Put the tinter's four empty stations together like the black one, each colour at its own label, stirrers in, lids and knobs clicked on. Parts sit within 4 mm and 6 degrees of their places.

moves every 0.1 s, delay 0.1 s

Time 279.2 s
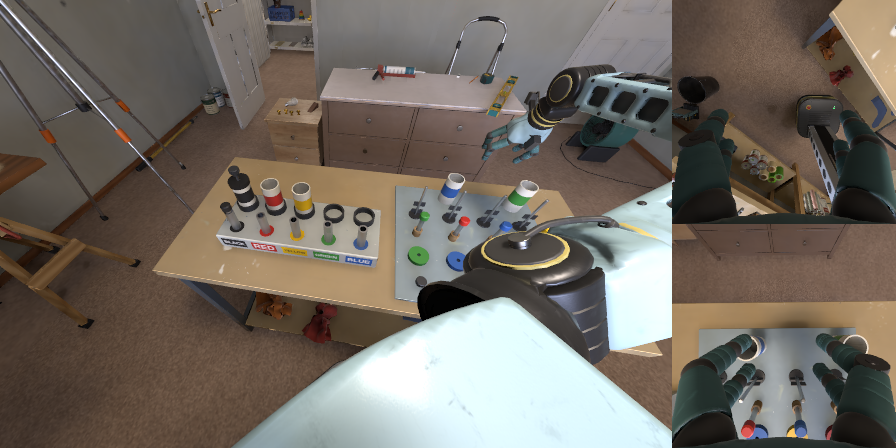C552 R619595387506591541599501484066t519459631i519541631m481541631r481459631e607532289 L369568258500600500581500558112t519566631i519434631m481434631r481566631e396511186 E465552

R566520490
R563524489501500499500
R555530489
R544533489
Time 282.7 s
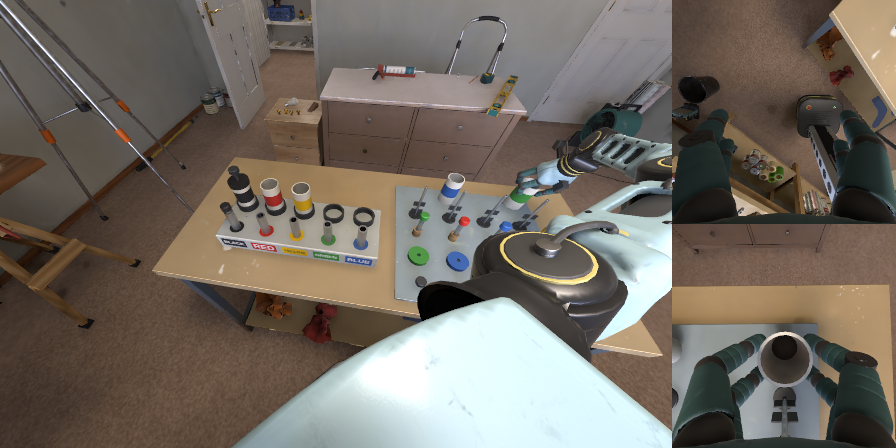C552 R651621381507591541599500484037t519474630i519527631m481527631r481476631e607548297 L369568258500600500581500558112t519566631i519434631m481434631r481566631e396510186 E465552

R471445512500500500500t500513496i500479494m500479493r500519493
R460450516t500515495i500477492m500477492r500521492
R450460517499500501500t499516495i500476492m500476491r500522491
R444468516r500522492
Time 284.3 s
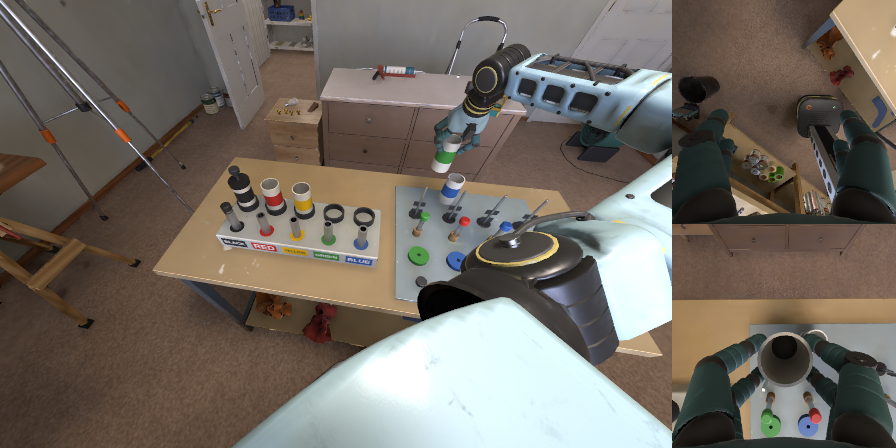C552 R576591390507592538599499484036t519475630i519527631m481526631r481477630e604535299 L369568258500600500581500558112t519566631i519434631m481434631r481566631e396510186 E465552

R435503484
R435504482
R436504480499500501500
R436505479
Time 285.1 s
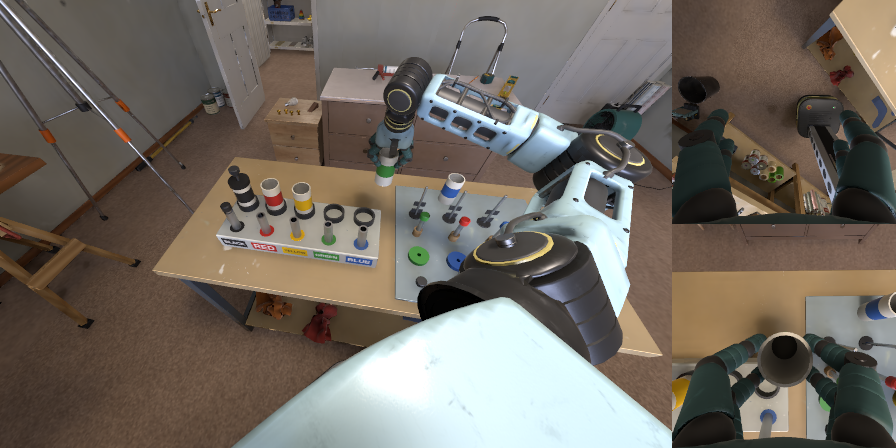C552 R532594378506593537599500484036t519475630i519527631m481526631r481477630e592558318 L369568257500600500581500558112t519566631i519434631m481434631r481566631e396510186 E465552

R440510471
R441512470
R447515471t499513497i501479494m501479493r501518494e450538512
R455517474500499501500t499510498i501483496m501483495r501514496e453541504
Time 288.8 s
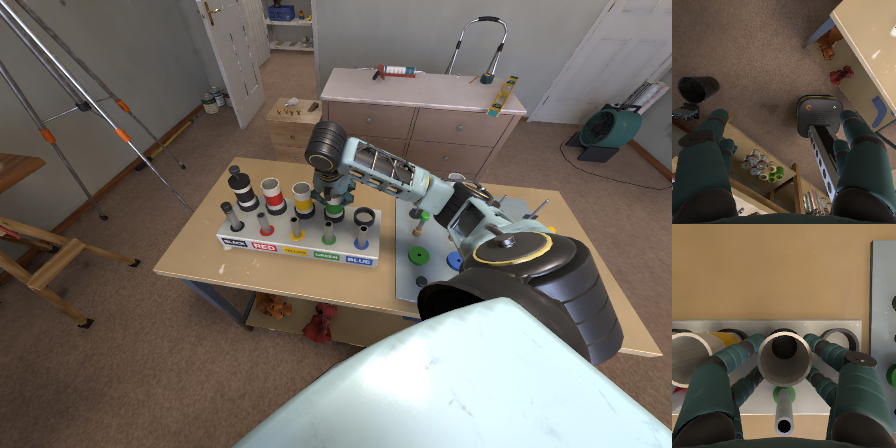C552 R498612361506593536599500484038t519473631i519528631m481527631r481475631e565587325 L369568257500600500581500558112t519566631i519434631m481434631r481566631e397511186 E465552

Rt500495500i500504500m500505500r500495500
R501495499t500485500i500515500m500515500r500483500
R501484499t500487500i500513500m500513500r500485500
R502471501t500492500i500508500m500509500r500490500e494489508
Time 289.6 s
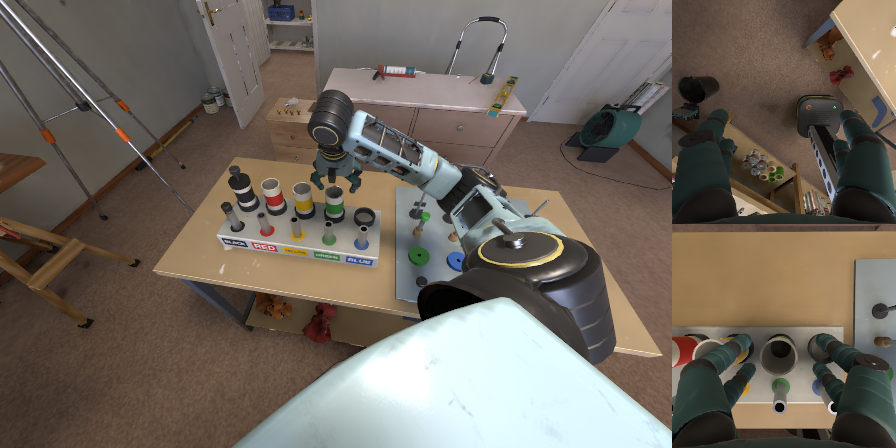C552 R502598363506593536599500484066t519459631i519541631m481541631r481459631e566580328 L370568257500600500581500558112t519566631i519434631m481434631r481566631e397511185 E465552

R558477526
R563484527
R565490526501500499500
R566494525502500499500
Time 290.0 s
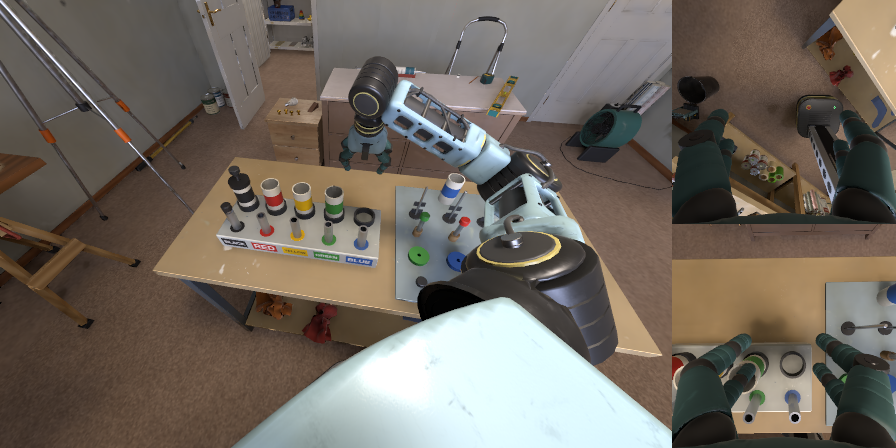C552 R521591372506593536599500484066t519459631i519541631m481541631r481459631e580570325 L369568257500600500581500558112t519566631i519434631m481434631r481566631e396511185 E465552

R567497523
R566498521502500499500e538417458
R567499519e525425459
R568500518502500500500
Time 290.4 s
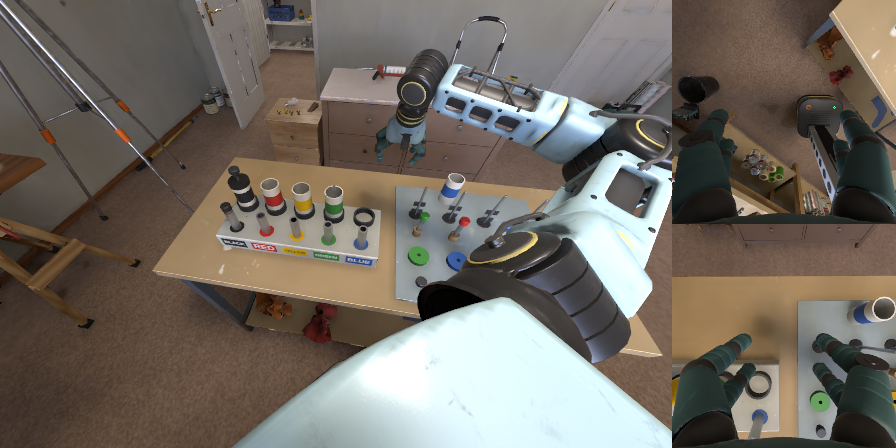C552 R543591380507592538599499484066t519459631i519541631m481541631r481459631e597548313 L369568257500600500581500558112t519566631i519434631m481434631r481566631e396511186 E465552

R570504517
R570508515502500500500
R570512513502500500500
R569516511
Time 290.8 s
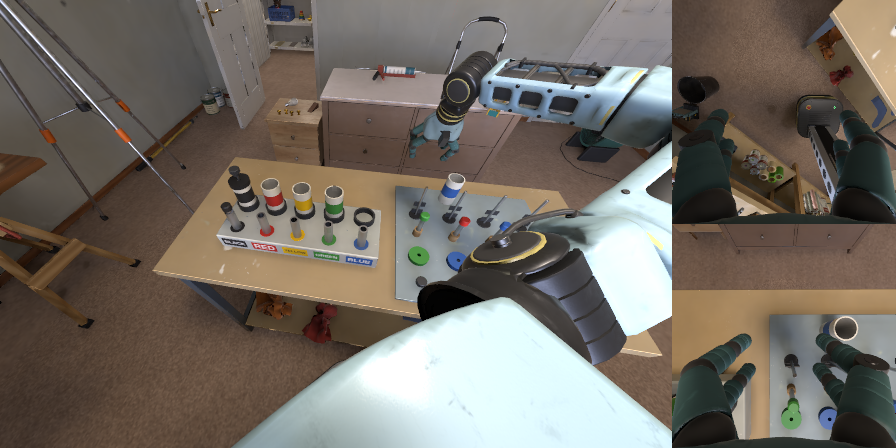C552 R567593387506592539599500484066t519459631i519541631m481541631r481459631e602532301 L369568258500600500581500558112t519566631i519434631m481434631r481566631e396511186 E465552

R566522508502501499500
R562529505502501499500
R551536502
R540541500501500499500
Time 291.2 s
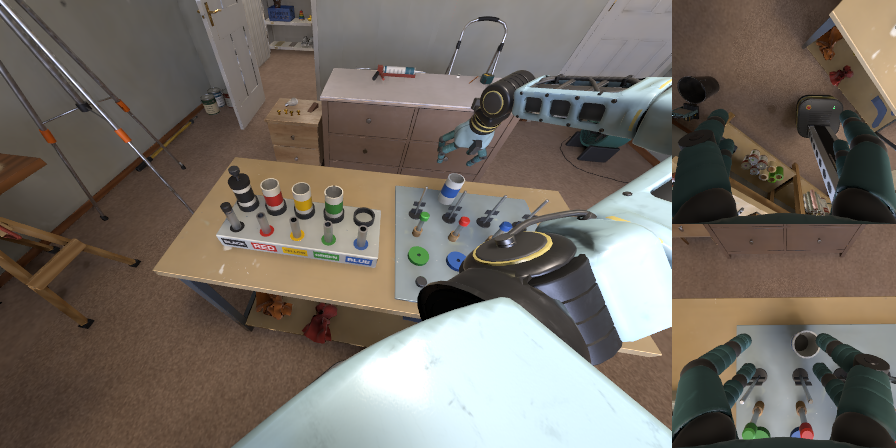C552 R589601390506591541599501484066t519459631i519541631m481541631r481459631e604530296 L369568258500600500581500558112t519566631i519434631m481434631r481566631e396511186 E465552

R524537499
R512529499
R503517498
R500508498
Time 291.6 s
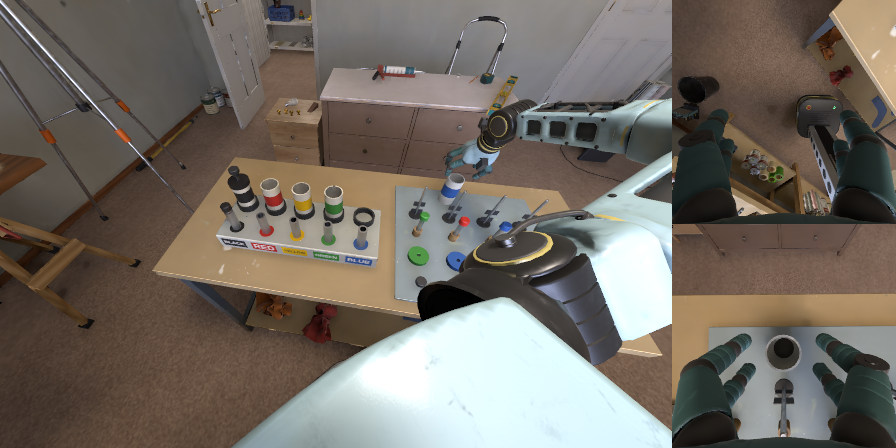C552 R597613390506591541599500484066t519459631i519541631m481541631r481459631e604533297 L369568258500600500581500558112t519566631i519434631m481434631r481566631e396511186 E465552

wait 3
R500499499
hold
hold
R499499499
hold
hold
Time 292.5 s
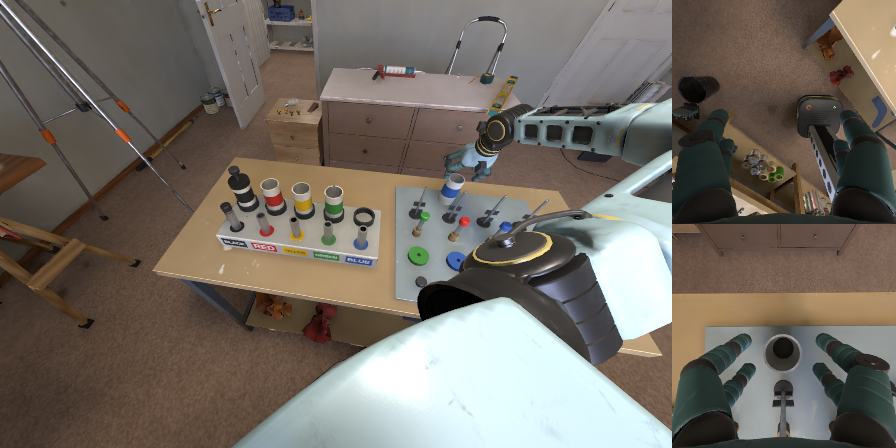C552 R597614390507591541599500484066t519459631i519541631m481541631r481459631e604534297 L369568258500600500581500558112t519566631i519434631m481434631r481566631e396511186 E465552

hold
R500508499t500505500i500495500m500495500r500505500
R500518499
R500525499t500505500i500495500m500495500r500505500
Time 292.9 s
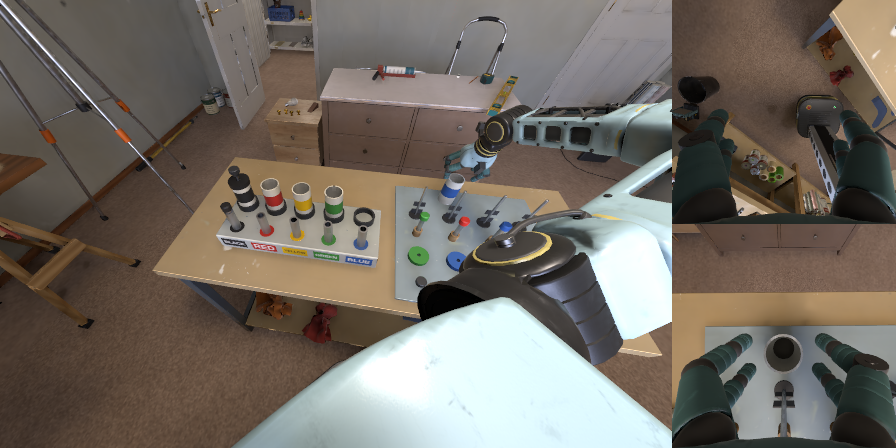C552 R597616390507591541599500484062t519461631i519539631m481539631r481461631e604534298 L369568258500600500581500558112t519566631i519434631m481434631r481566631e396511186 E465552

R499526499t500505500i500495500m500495500r500505500
R500520499t500505500i500495500m500495500r500505500
R500513498t500505500i500495500m500495500r500505500
Rt500505500i500495500m500495500r500505500
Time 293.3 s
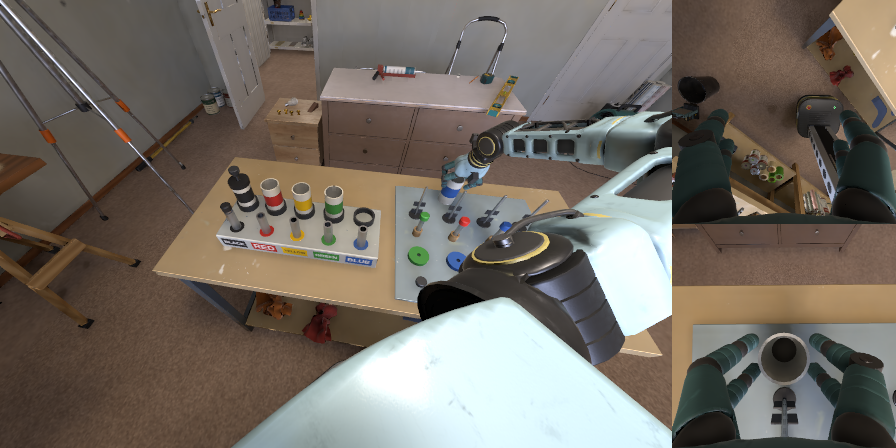C552 R597624390507591541599500484050t519467631i519534631m481534631r481466631e603537300 L369568258500600500581500558112t519566631i519434631m481434631r481566631e396511186 E465552

Rt500505500i500495500m500495500r500505500
Rt500505500i500495500m500495500r500505500
Rt500505500i500495500m500495500r500505500
Rt499500500i500495500m500499500r500506500
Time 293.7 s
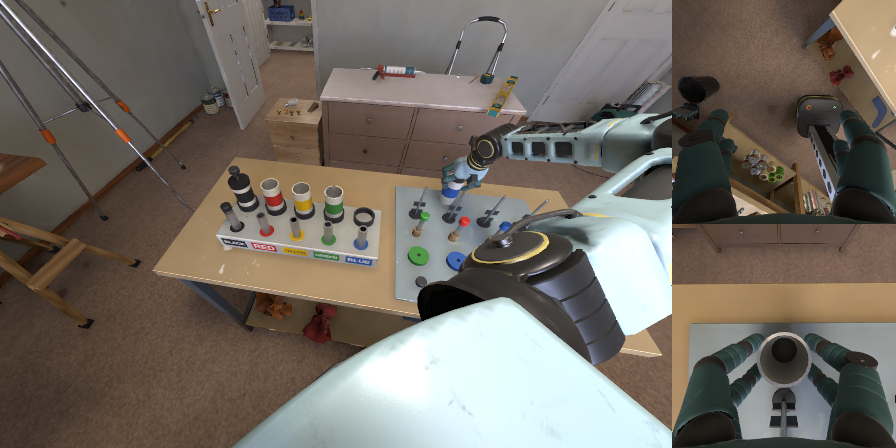C552 R597625390507591541599500484040t519473631i519529631m481529631r481471631e603537301 L369568258500600500581500558112t519566631i519434631m481434631r481566631e396511186 E465552

Rt500503499i500494499m500493499r500506499
R500500499t500510498i500485496m500483496r500515496
R500498499t500516495i500476492m500475492r500524492
R498487501t500516495i500476492m500474491r500526491
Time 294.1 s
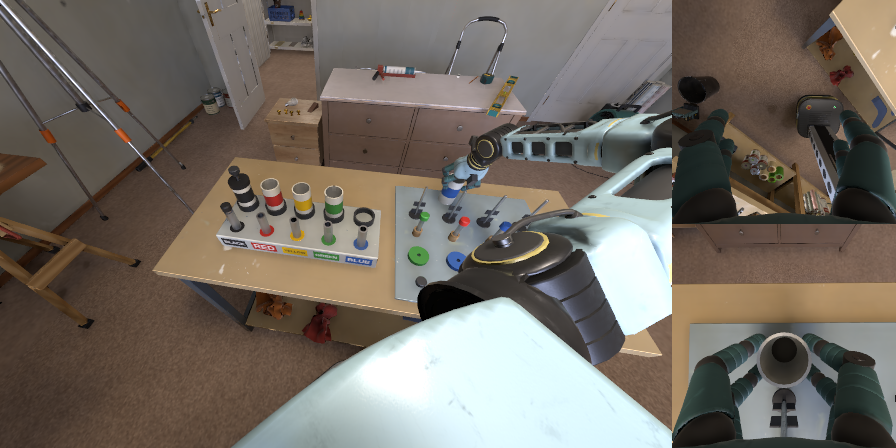C552 R597625390507591541599500484035t519475631i519526631m481527631r481473631e603537301 L369568258500600500581500558112t519566631i519434631m481434631r481566631e396511186 E465552

R495475504
R482466511t499513496r500525491
R467463518499500500500
R451466519
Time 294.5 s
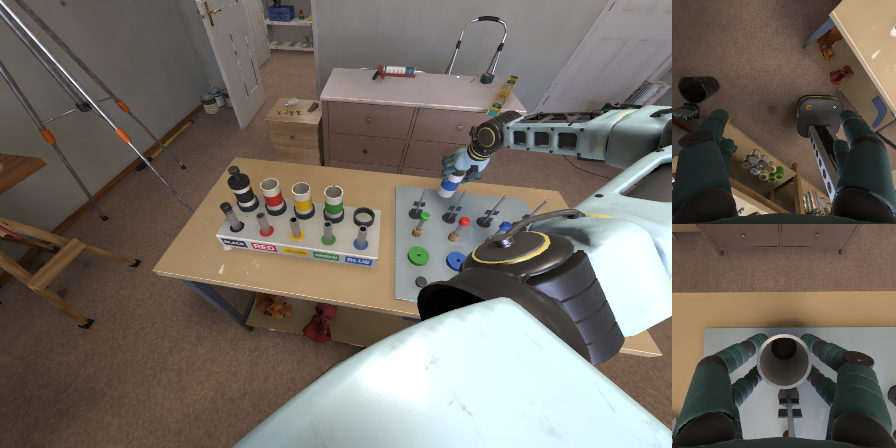C552 R594617393507591541599500484032t519476630i519524631m481527631r481474631e603536300 L369568258500600500581500558112t519566631i519434631m481434631r481566631e396511186 E465552

R442470515
R436474504499500500500
R435477494499500501500
R435480483499500501500
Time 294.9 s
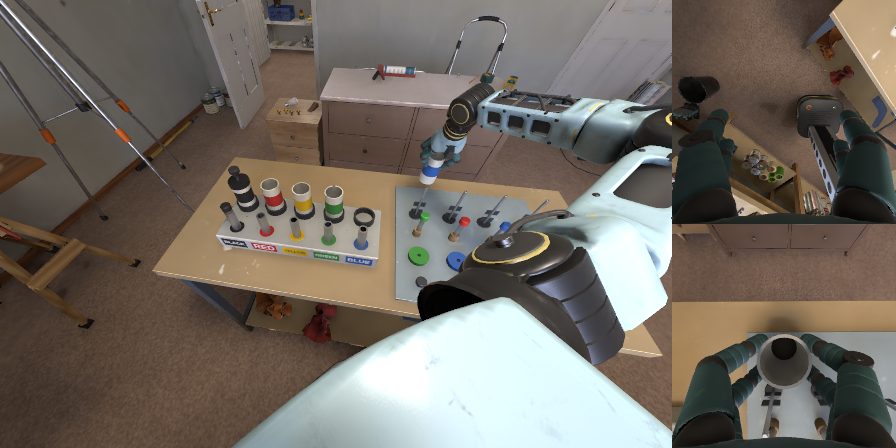C552 R574607397507592540599499484032t519476630i519524631m481527631r481474631e601541305 L369568257500600500581500558112t519566631i519434631m481434631r481566631e396511186 E465552

R436483475499500501500
R438486468
R440488463498500501500
R443491457
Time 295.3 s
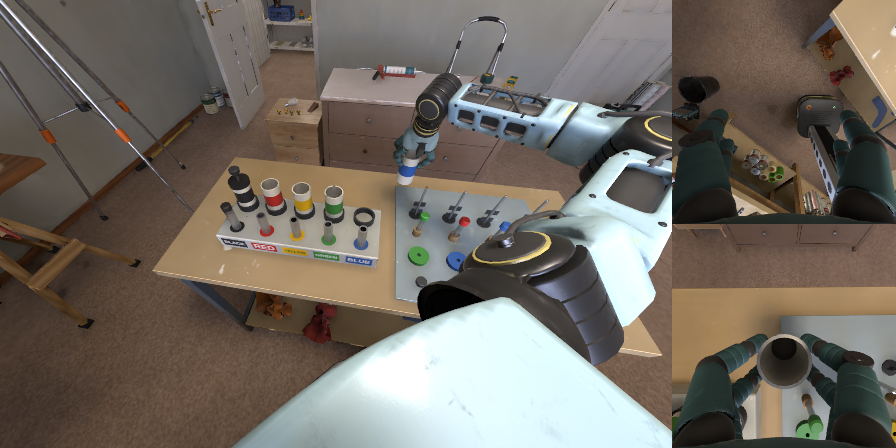C552 R552602389507592539599500484032t519476630i519524631m481527631r481474631e600546310 L369568257500600500581500558112t519566631i519434631m481434631r481566631e396511186 E465552

R446494453
R449497450498499500500
R452500449
R462503458
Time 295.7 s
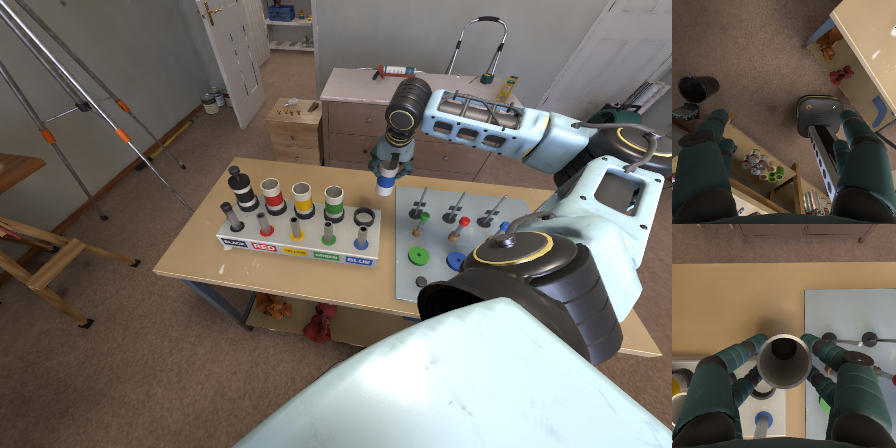C552 R534600373507593537599499484032t519476630i519524631m481527631r481474631e597551314 L369568257500600500581500558112t519566631i519434631m481434631r481566631e396511186 E465552

R472504468e487528511
R482505477e488537507
R487506480498500501500e486544504
R490507482e485545501
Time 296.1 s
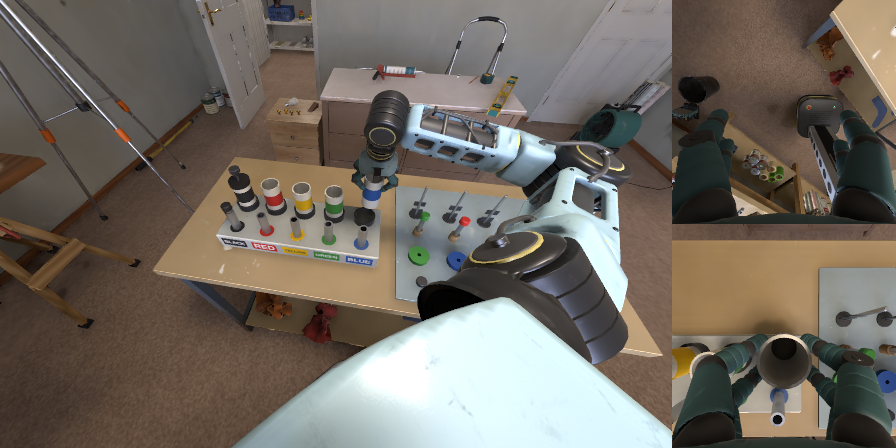C552 R524601362506593537599499485032t519476630i519524631m481527631r481474631e593560318 L369568257500600500581500558112t519566631i519434631m481434631r481566631e397511186 E465552

R492511485e487538499
R494513488e489529498
R496511492
hold
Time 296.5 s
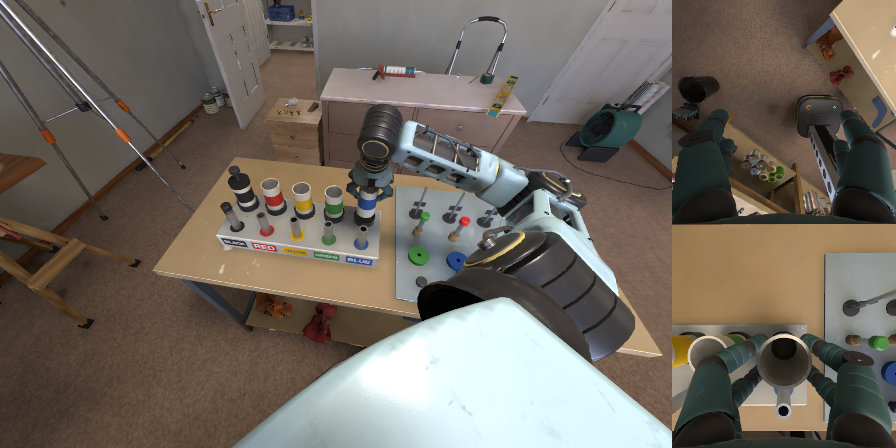C552 R521604358506593535599500484032t519476630i519524631m481527631r481474631e589573317 L369568257500600500581500558112t519566631i519434631m481434631r481566631e396511186 E465552

hold
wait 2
R501500499
R501501499
R501503499
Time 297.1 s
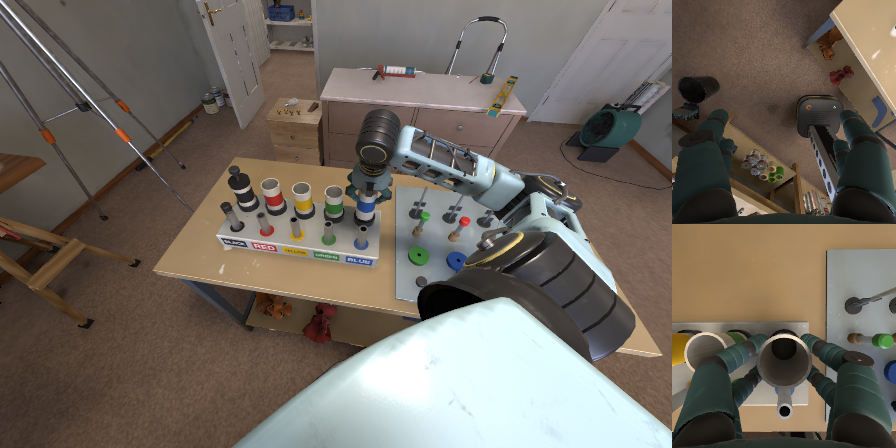C552 R520606357506593535599500484032t519476630i519524631m481527631r481474631e588575317 L369568257500600500581500558112t519566631i519434631m481434631r481566631e396511186 E465552

R501505499
R501506499
R501507499
R501507499
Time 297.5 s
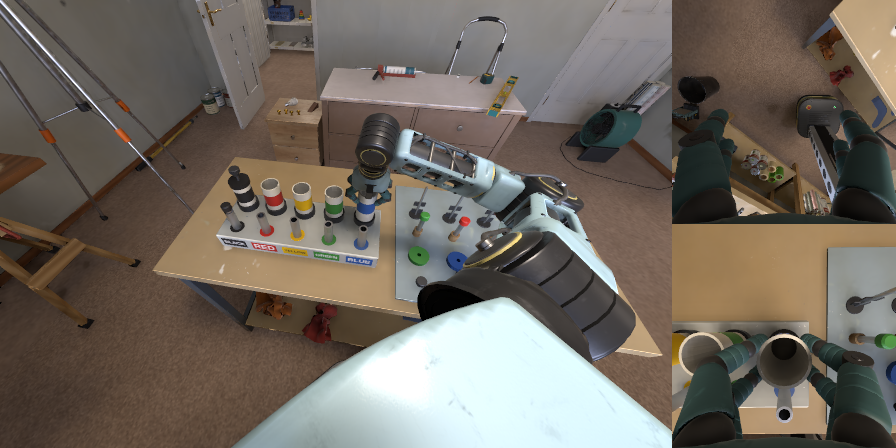C552 R521608357506593535599500484032t519476630i519524631m481527631r481474631e588575317 L369568257500600500581500558112t519566631i519434631m481434631r481566631e396511186 E465552

R501506499
R501506499
R500506499e497506499
R500507499e498507498
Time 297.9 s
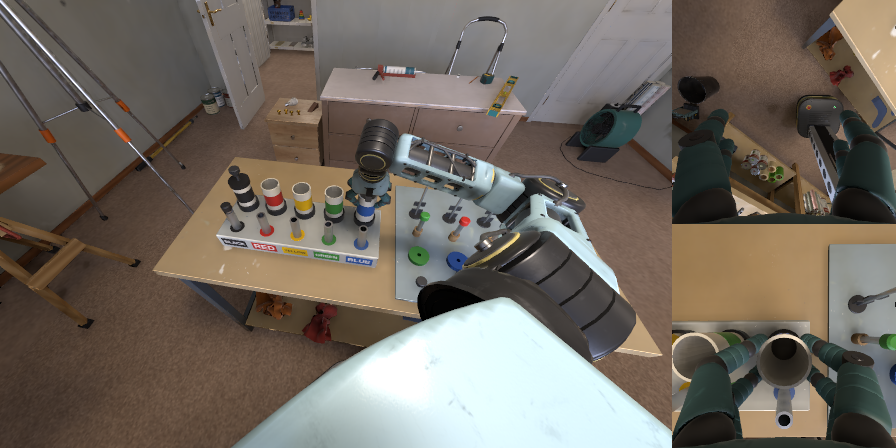C552 R521610357506593535599500484032t519476630i519524631m481527631r481474631e589576316 L369568257500600500581500558112t519566631i519434631m481434631r481566631e396511186 E465552

R500507499
R501505499
R501503499
hold
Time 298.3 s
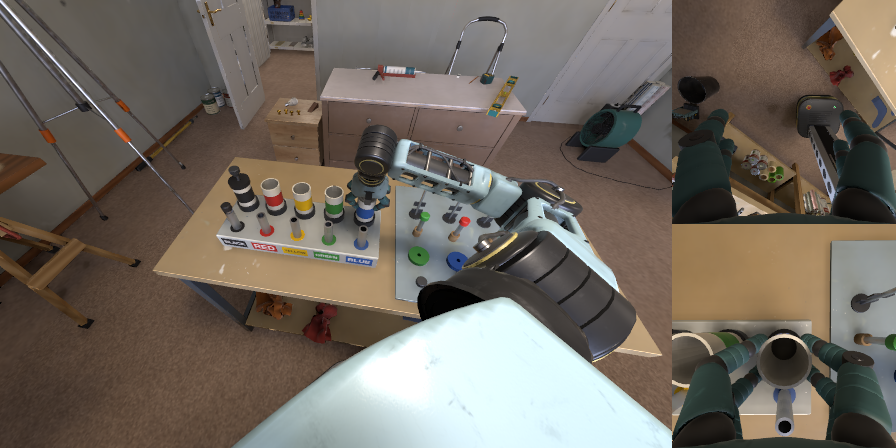C552 R521612357506593535599500484032t519476630i519524631m481527631r481474631e589578315 L369568257500600500581500558112t519566631i519434631m481434631r481566631e396511186 E465552

hold
Rt500506498i500489497m500486496r500513496
R501499499t500499500i500500501m500500501r500499500
Rt500498500i500502500m500502500r500498500
R500498499t500497500i500504500m500504500r500497500
Rt500490501i500511500m500510500r500491500
R500496499t499488501i500512500m500510500r500490500
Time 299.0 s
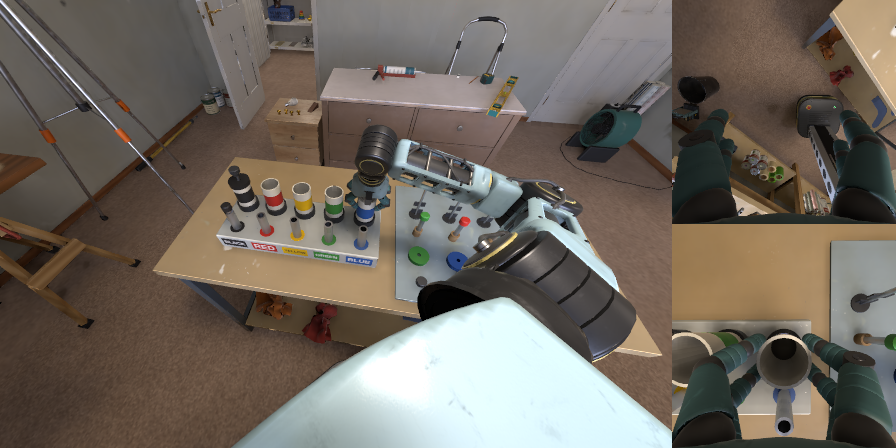C552 R521612357506593535599500484037t519473630i519527631m481530632r481471631e589577315 L369568257500600500581500558112t519566631i519434631m481434631r481566631e396511186 E465552

R501485499t499492501i500508500m500506500r500494500
R501472499i500503500m500501499
R503458501499500500500
R506450504496500500500e492486514
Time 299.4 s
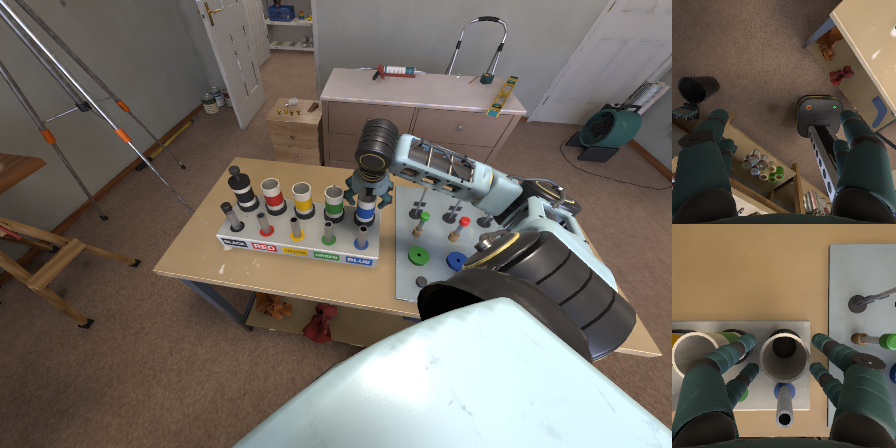C552 R520608357506593536599500484058t518463631i519537631m481537631r481463631e588577316 L369568257500600500581500558112t519566631i519434631m481434631r481566631e396511186 E465552

R514447510493500501500e500470512
R524448517492500501500e509456507
R537457523490500502500e520448496
R548469526490501502500e527446485
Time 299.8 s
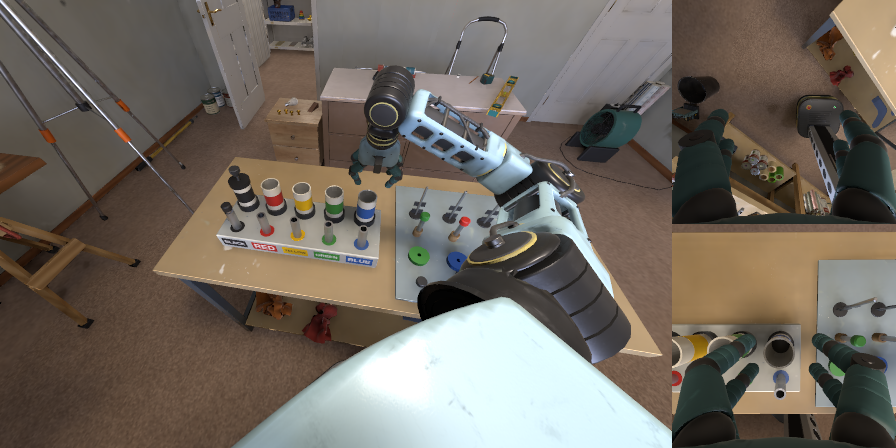C552 R523593359505595531599500484058t518463631i519537631m481537631r481463631e588568320 L369568257500600500581500558112t519566631i519434631m481434631r481566631e397510186 E465552

R556485524490500502500
R560497520490500502500
R560509513491500502500
R559518507491501502500
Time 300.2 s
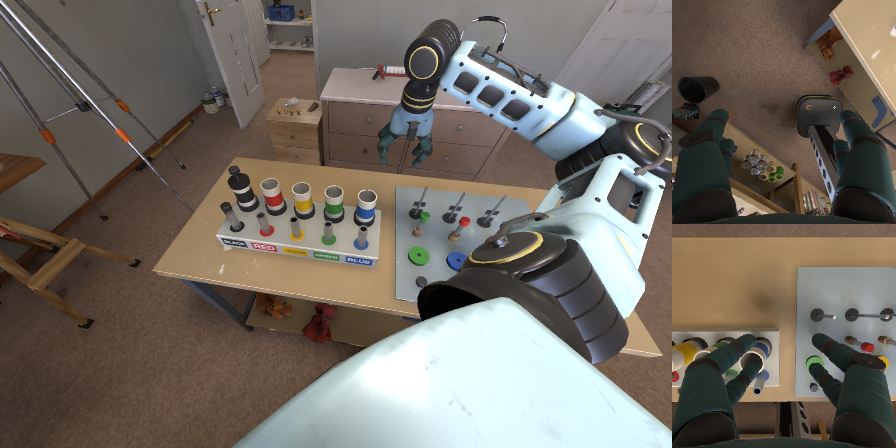C552 R541584368503599517599500485058t518463631i519537631m481537631r481463631e598547312 L369568257500600500581500558112t519566631i519434631m481434631r481566631e396511185 E465552

R553531500491501502500
R546541496491501501500
R534546494492500501500
R523545494494500500500
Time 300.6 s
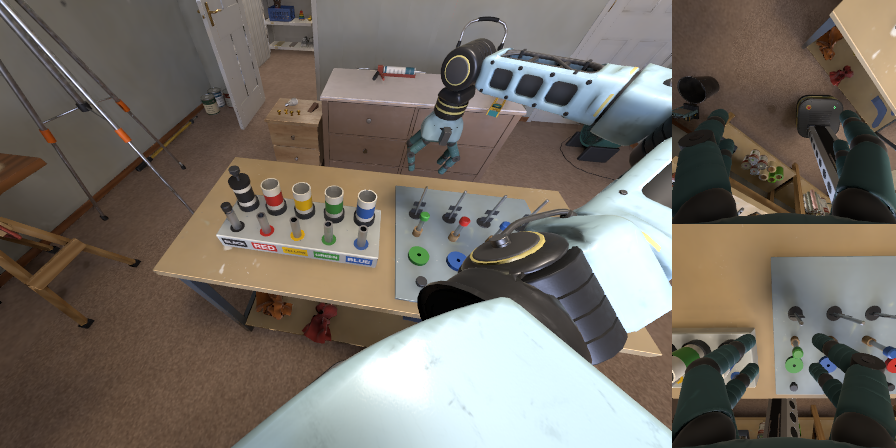C552 R560593370500600505599501484058t518463631i519537631m481537631r481463631e602534303 L369568258500600500581500558112t519566631i519434631m481434631r481566631e396511186 E465552

R512537495497500500500
R505527496
R501515497
hold
